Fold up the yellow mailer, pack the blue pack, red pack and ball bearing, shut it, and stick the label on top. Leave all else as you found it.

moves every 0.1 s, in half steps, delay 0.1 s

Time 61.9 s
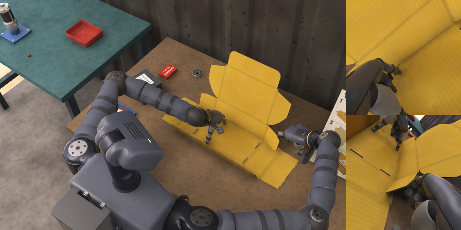C549 R572828483492597523432478570042t515508617i514585618m506544574r490540566l479539559e568783387 L508834510501600500435501424070t514512623i515397624m507457574r491460566l479461559e418767522

R437496489528500478500i501501500 Lt509487503
R440494506524504480500
R443498525514504488500 Lt509487503
R450502540 Lt509486504
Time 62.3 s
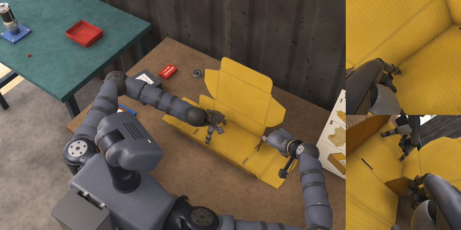C549 R558826483508591542428476565042t515508617i515585618m506544574r490540566l479539559e569782371 L507834510501600500435501424070t515511623i515396624m507457574r491460566l479461559e418767522

R461504550 L498538500
R470508556500500500500i501501501e499500551
R482508560e497502554 Lt509486504i500498499
R495510562e494506558 Li500499499
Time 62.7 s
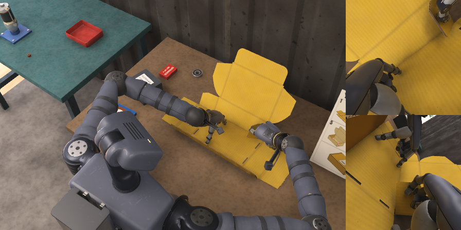C549 R550826493509590543428476565042t515508617i516585618m506544574r490540566l479539559e569783379 L507834510501600500435501424069t514511623i515396624m507457574r491460566l479461559e418767522

R514512561i500501500e492508559
R523510553
R517508531i499501499 Lt510486503
R502504500
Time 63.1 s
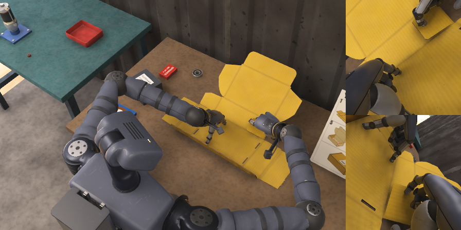C549 R552828505508590542428476565042t515508617i516585619m506544574r490540566l479539559e567785391 L508834510501600501435501424069t515511623i515397625m507457574r491460566l479461559e418767522

R487494457i499501500 Lt510484504
R485488424498500502500
R499488413495498505500
R517492412490496508500i500499500 Li501497498
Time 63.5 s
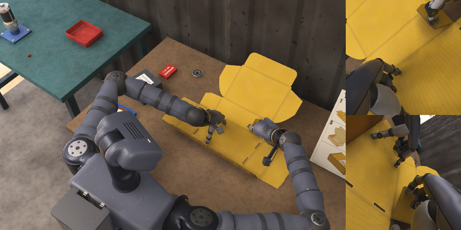C549 R549825493508590542428476566042t515508617i515586618m506544574r490540566l479539559e569783383 L508834510501600500435501424069t515511623i515397625m507457574r491460566l479461559e418767522

R531496414483494515500e502480440 Lt510484503
R539496417476492520500e500482453 Li501496498
R545498418474492524500e498490463 Lt510483504
R543506418476492522500e498494467 Li500495498
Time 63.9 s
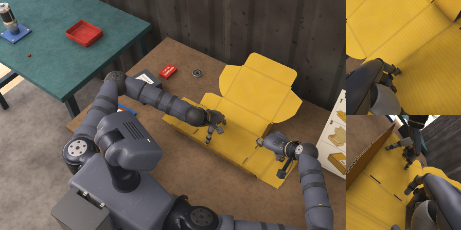C549 R555824473496595530428476565042t515508617i515586618m506544574r490540566l479539559e569780369 L507834510501600500435501424069t515511623i515397624m507457574r491460566l479461559e418767522

R529510414481492517500e494490452
R509514412486494512500 Li500495497
R486516416490498508500 Lt510483503
R467516423493498505500
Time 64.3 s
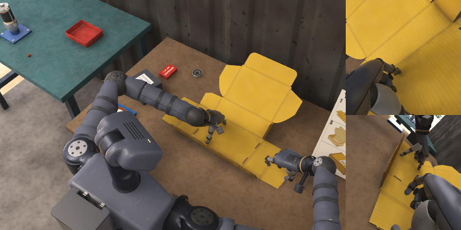C549 R558826453484597518428476565042t515508617i515585618m506544574r490540566l479539559e568778358 L507834510501600500435501424069t515510624i515396624m507457574r491460566l479461559e418767522

R451516433
R437518453 Li501494497
R427528489
R437528524500500502500 Lt510483504
